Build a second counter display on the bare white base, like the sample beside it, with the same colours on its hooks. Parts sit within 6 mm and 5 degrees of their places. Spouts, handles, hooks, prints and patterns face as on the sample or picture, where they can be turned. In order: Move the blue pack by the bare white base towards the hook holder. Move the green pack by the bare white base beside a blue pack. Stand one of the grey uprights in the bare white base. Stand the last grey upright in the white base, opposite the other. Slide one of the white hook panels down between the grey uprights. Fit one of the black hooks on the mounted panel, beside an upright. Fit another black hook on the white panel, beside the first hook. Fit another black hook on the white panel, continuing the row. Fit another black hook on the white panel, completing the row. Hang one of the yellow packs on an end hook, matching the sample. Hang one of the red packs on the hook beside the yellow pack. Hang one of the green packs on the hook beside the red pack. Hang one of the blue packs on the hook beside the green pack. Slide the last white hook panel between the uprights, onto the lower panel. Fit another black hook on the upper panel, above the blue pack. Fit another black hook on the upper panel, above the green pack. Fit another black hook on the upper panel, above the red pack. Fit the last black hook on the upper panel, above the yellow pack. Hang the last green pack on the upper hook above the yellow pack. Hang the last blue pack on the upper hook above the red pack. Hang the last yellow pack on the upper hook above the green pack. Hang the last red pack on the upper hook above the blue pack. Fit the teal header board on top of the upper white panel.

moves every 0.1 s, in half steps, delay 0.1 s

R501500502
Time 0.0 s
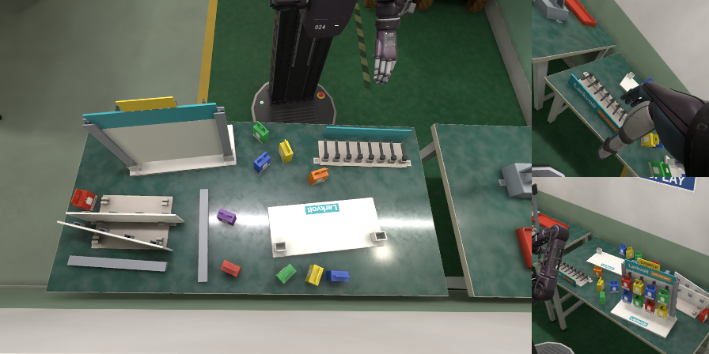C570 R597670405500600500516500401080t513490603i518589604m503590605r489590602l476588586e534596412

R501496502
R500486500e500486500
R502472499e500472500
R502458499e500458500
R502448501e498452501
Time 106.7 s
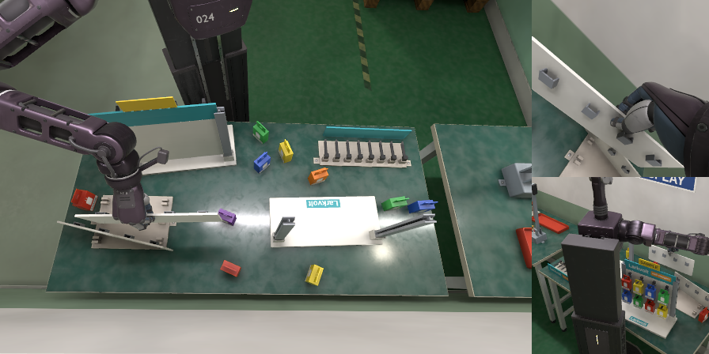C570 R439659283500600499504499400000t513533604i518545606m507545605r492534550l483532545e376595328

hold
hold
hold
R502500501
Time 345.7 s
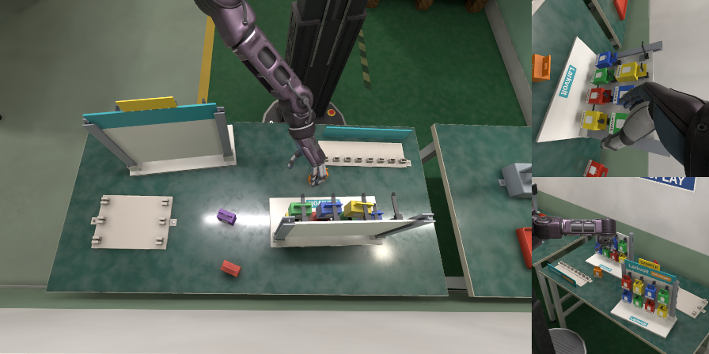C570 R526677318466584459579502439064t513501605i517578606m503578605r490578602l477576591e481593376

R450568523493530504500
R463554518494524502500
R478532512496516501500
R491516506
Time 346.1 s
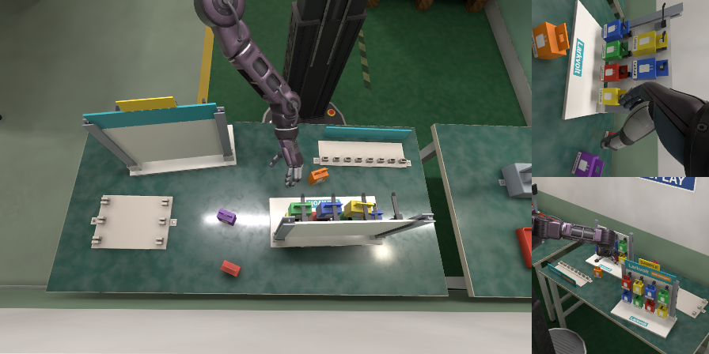C570 R518687321458582462568500427064t513501605i517578606m503578605r490578602l477576591e481601379

hold
hold
hold
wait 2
B500498501
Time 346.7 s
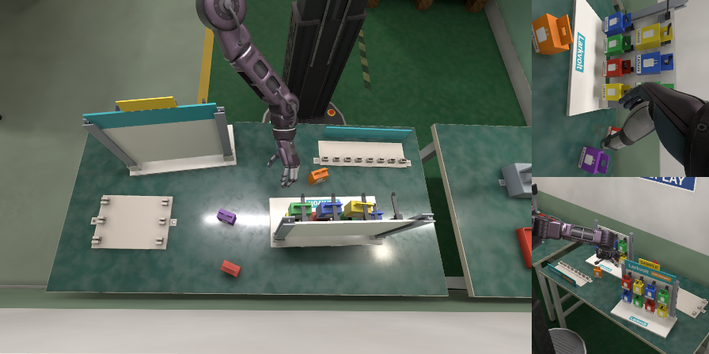C570 R517689322457582462567500425064t513501605i517578606m503578605r490578602l477576591e482602379

B500494504
B501487508
B501479513
B502471517
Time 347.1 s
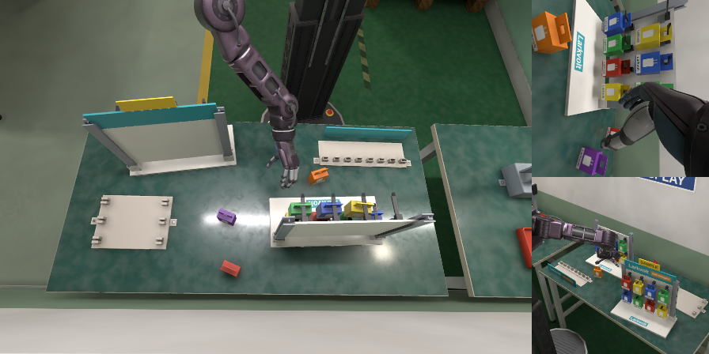C570 R516688319458582461568500427064t513501605i517578606m503578605r490578602l477576591e478602376

B502465521
B503459524
B503453528
B503449531
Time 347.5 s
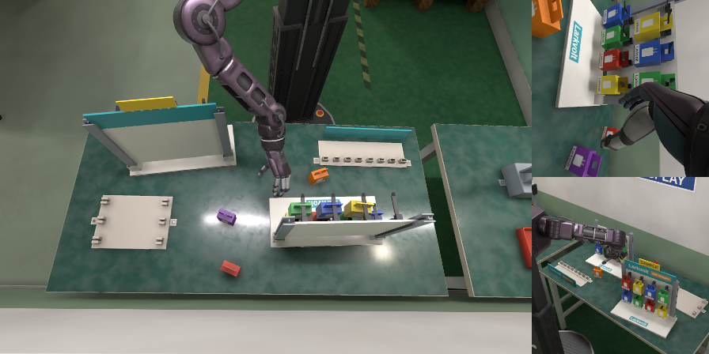C570 R509689311461582458573500432064t513501605i517578606m503578605r490578602l477576591e468602365

B503446533
B504442535
B505440536
B505439536
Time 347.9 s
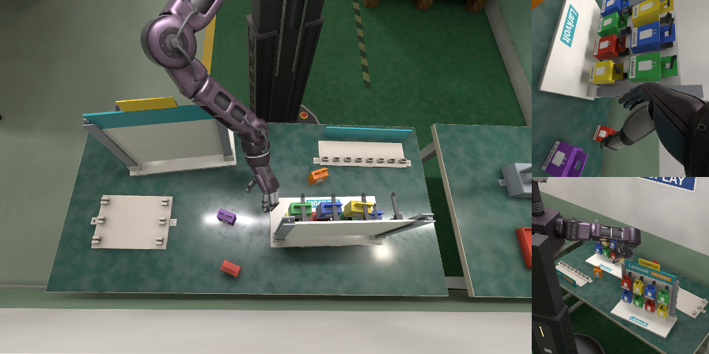C570 R500689299465582455579500439064t513501605i517578606m503578605r490578602l477576591e455602349

B504438537
B504439536
B504442535
B504443534
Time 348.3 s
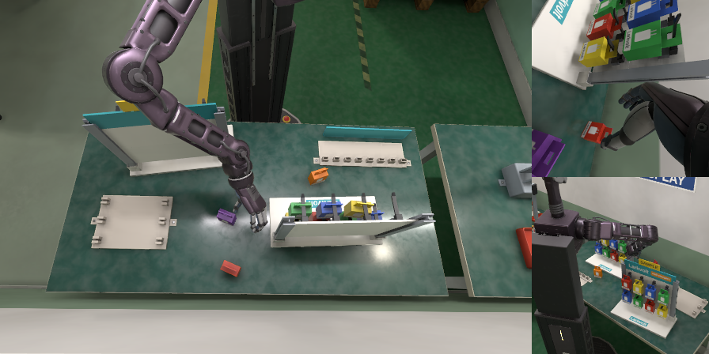C570 R492689283471582451586500449064t513501605i517578606m503578605r490578602l477576591e442602330

B504447532
B504452529
B503456526
B502462523
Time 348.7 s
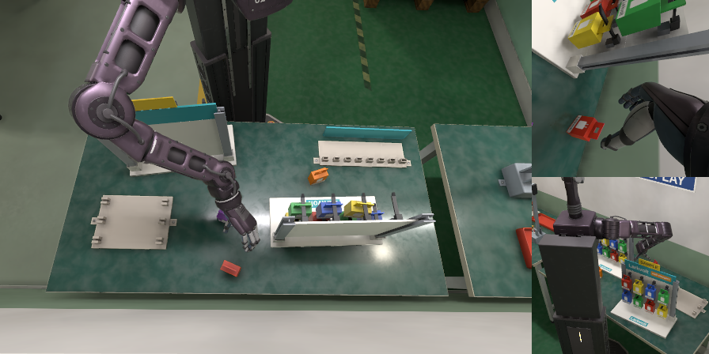C570 R488689273475582449590500456064t513501605i517578606m503578605r490578602l477576591e434602313

B502468519
B501475515
B501482511
B500489507
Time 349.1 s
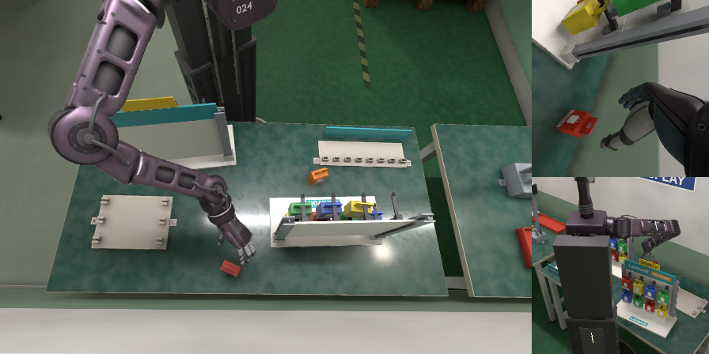C570 R486689266477582448592500460064t513501605i517578606m503578605r490578602l477576591e430602304

hold
hold
hold
hold
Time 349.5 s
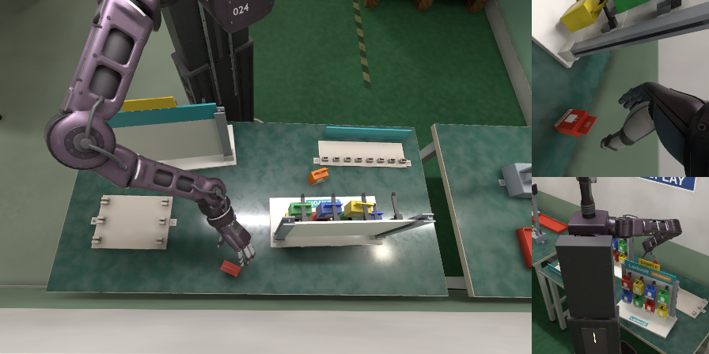C570 R486689266477582448592500460064t513501605i517578606m503578605r490578602l477576591e429602303

hold
R501516498
R505534497500498500500
R506554498
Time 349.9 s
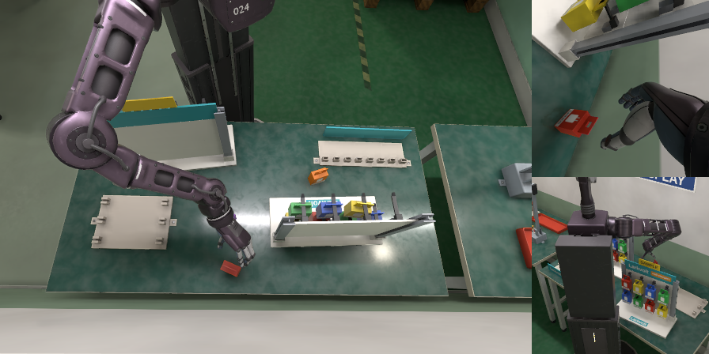C570 R486692265478582448592500461064t513501605i517578606m503578605r490578602l477576591e431604303

R502564501
R501558502498500501500
R501540502
R501520502
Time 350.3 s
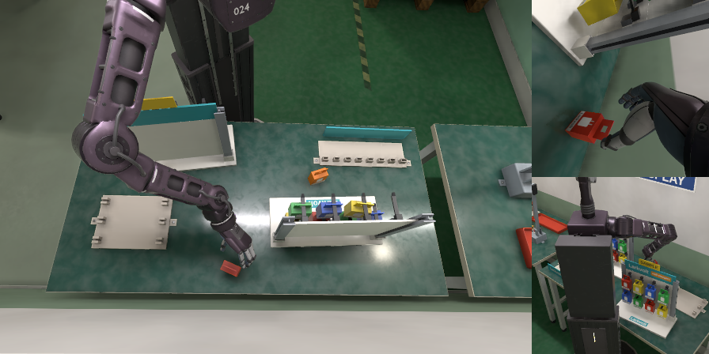C570 R486703265478582447592500461064t513501605i517578606m503578605r490578602l477576591e435612305

hold
hold
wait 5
R497518488
R492538475e522526507
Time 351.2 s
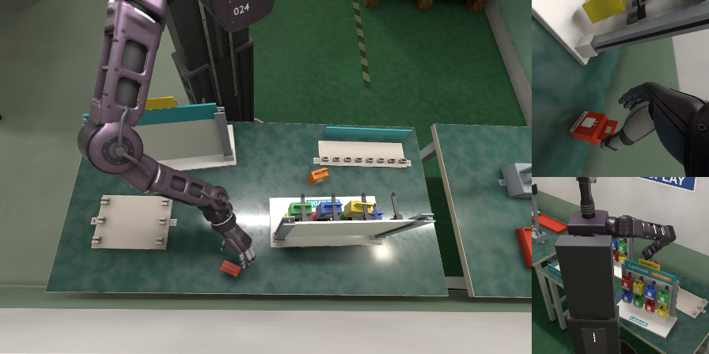C570 R486704265478582447592500461064t513501605i517578606m503578605r490578602l477576591e436613305

R488554468e532538512
R488554468
R489548472
R490538478
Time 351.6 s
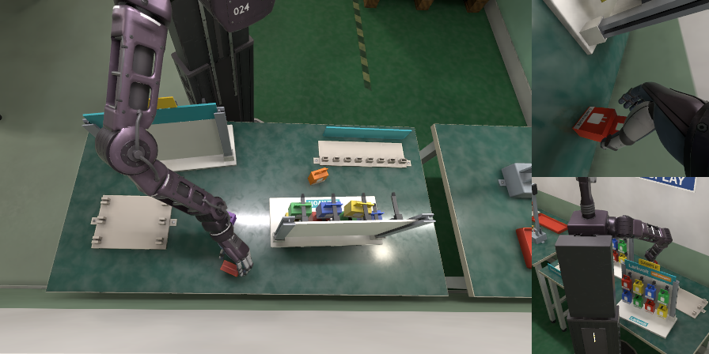C570 R484714258478582447592500461064t513501605i517578606m503578605r490578602l477576591e442621309

R493520489
hold
hold
hold
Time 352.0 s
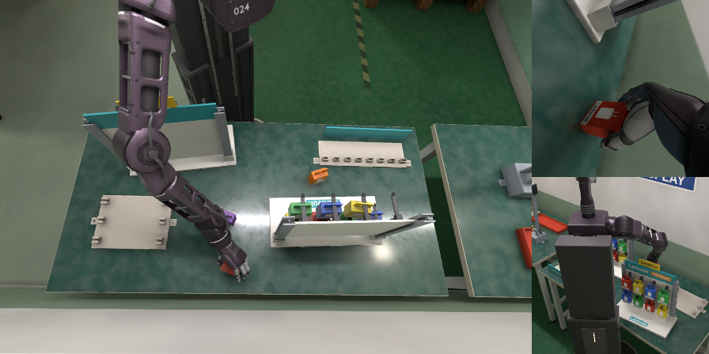C570 R482718256478582447592500461064t513501605i517578606m503578605r490578602l477576591e444624310

Rt500502500i500497500m500495500r500495500l499495501
Rl499495501
Rm500495500r500495500l499496500
Rt500502500i500497500m500495500r500495500l500500499
Ri500497500m500495500r500495500l500502498
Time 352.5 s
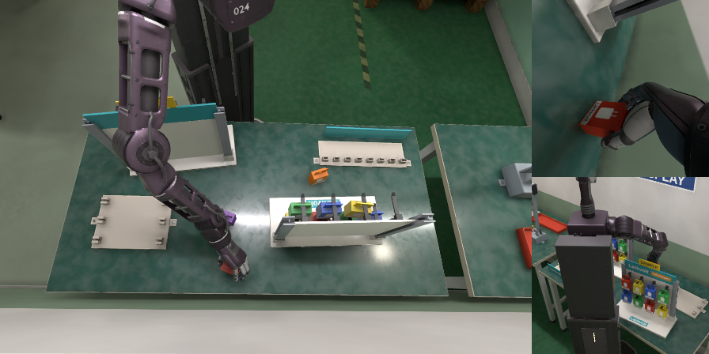C570 R482718256478582447592500461057t513503605i517574606m503571605r490572602l478568593e444624310

Rt500502500i500497500m500495500r500495500l500502498
Ri500497500m500495500r500495500
Rt500502500i500497500m500495500r500495500
Rt500497500i500497500m501500500r500495500l499498499
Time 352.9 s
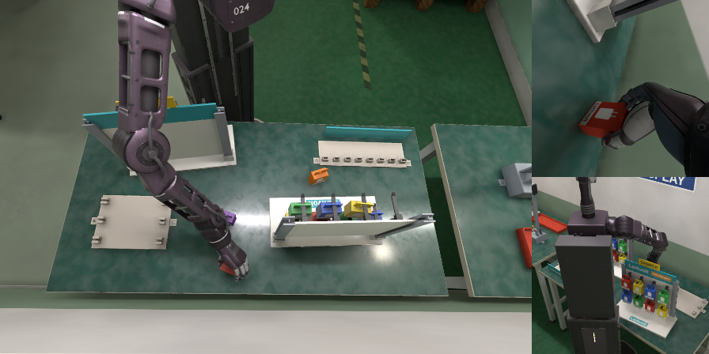C570 R482718256478582447592500461053t513504605i517571606m503567606r490566602l477570592e444624310

Ri500496500m500501500r500495500l499495500
Ri501496500r499500500l500494500
Rt500498500i501496500r500501500l500494500
Rt500498500i500495500l500495500
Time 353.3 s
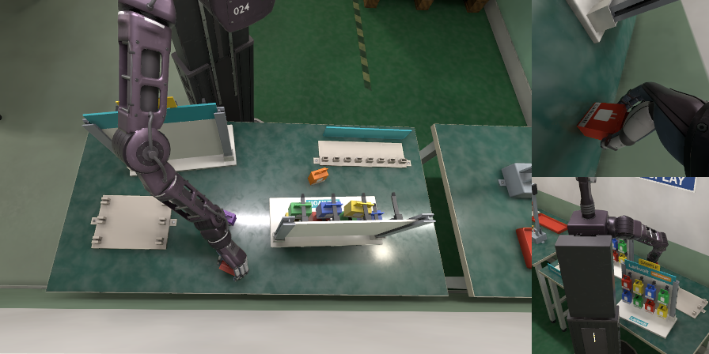C570 R482718256478582447592500461054t513500605i518567606m503568605r489565602l477564592e444624310

Ri500495500l500495500
Rt500498500i500494500l500495500
Ri500498500m500499500l500498500
Rt500505500i500498499m500498499r500499500l500502500
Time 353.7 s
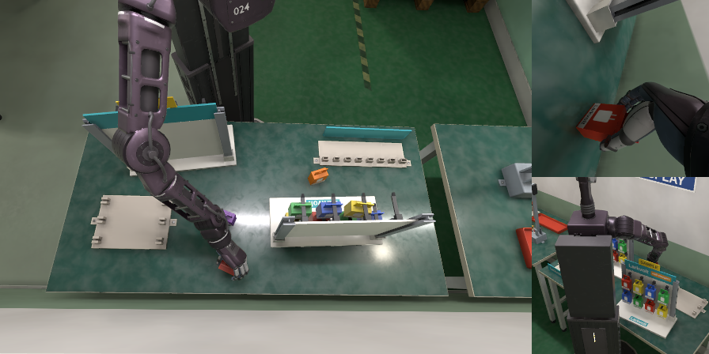C570 R482718256478582447592500461055t513497605i518562606m503568605r490565602l477558592e444624310

Rt500510501i500497499m500497499
R501484502t500509501
R497460505i500495499r500499500
R487436514500494500500t500505500i499494499l500499500
R472426526500488500500t500504500r500499500
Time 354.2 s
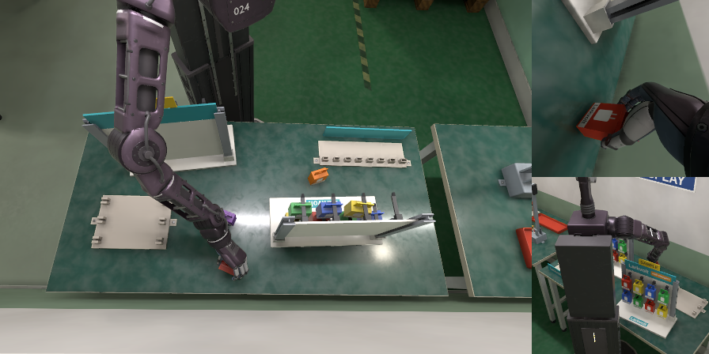C570 R482713256478582447592500461050t513501605i518563605m503565605r490564602l477561592e438618308

R462424537500484500500r500499500
R459426540500482500500m500499500e421432500
R457428542500482500500e421432508
R457428542500482500500t501506500i500494499r500499500e424436516
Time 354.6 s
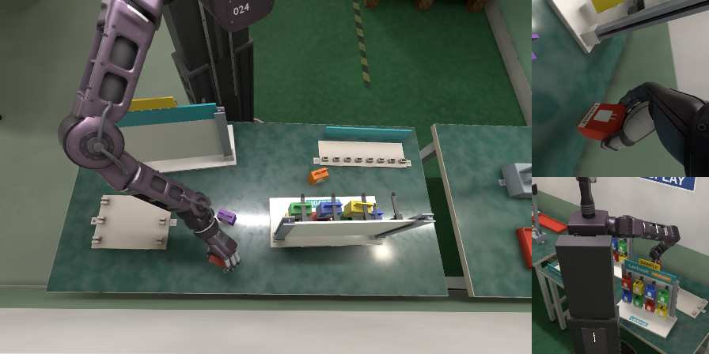C570 R475699263484582445596500471050t513501605i517563605m503565605r490563602l477560592e423605307

R455428543500482500500e424438524
R457428540500480500500
R457428540500480500500
R457430540500480500500t500507500i500493499m500498500r500499500l500498500
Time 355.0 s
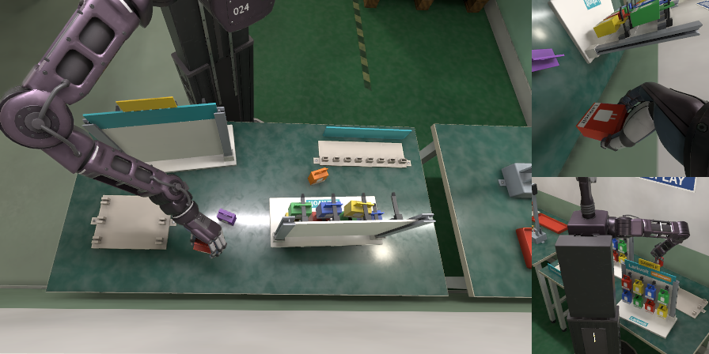C570 R466685271491582443599500484050t513501604i517563605m503564605r490563602l477560592e408593313

R457428540500482500500
R459430540500482500500
R462434537500484500500
R469446531500486500500
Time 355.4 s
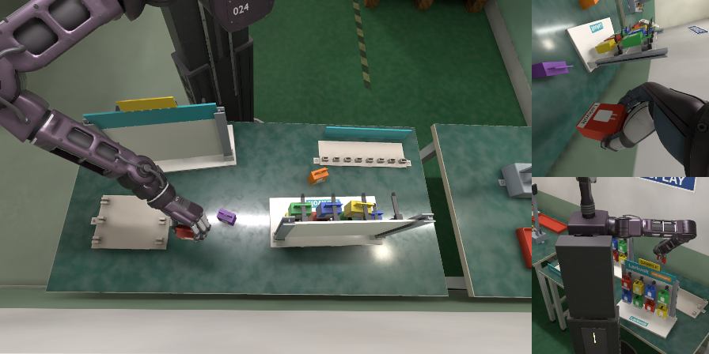C570 R457670279499582442600500498049t513501604i518562605m503563605r490562602l477558592e396583324

R480464520502490499500
R492482510
hold
hold
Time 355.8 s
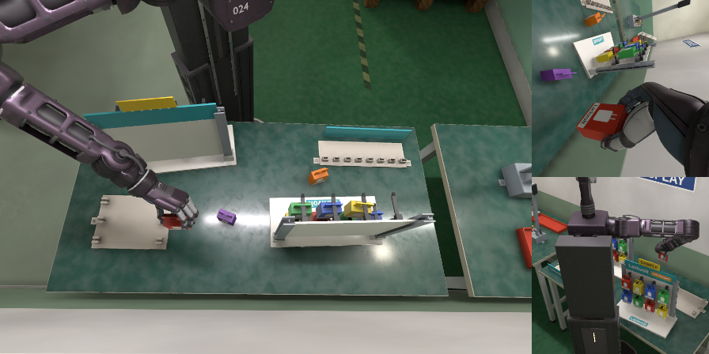C570 R454665282502582443600500502049t513501604i518562605m503563605r490562602l477558592e392579329

hold
hold
R504498501
R506498500
hold
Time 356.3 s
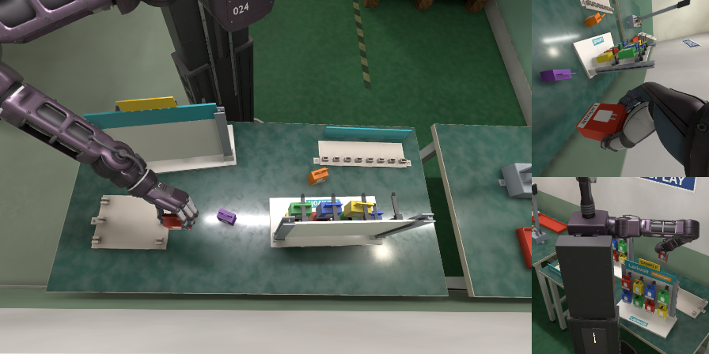C570 R454665282501582443600499502049t513501604i518562605m503563605r490562602l477558592e392579329

hold
hold
hold
B501504500
B502510500
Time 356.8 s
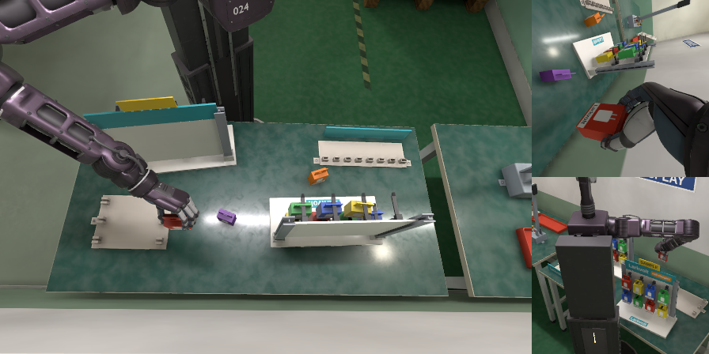C570 R454665282502582443600499502049t513501604i518562605m503563605r490562602l477558592e393579329

B504518500
B505525500
B507533500
B508540500
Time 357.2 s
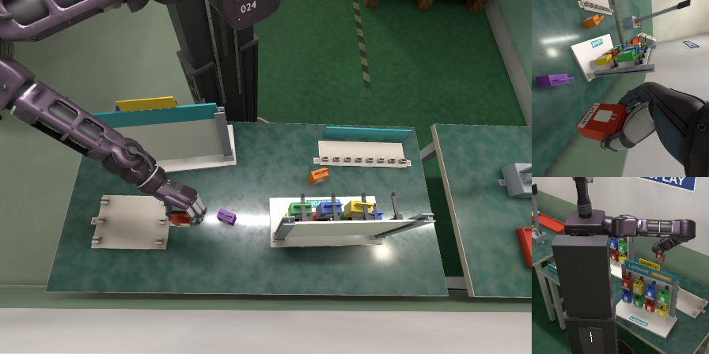C570 R462665285502582443600499502049t513501604i518562605m503563605r490562602l477558592e402579333

R504498501 B510547500
B511551500
B512557500
B513561500
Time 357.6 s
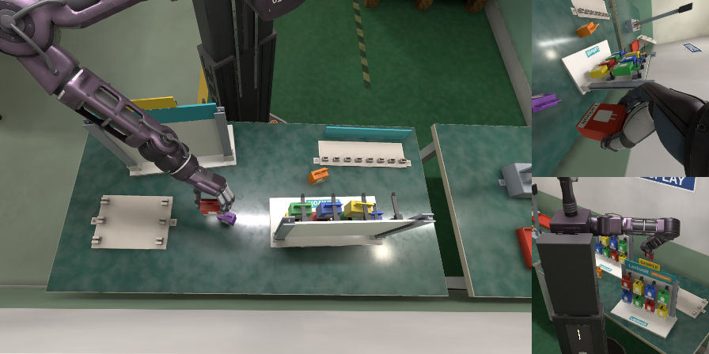C570 R480665294502582443600499502049t513501604i518562605m503563605r490562602l477558592e422579342

B514565500
B515568500
B515571500
B515573500
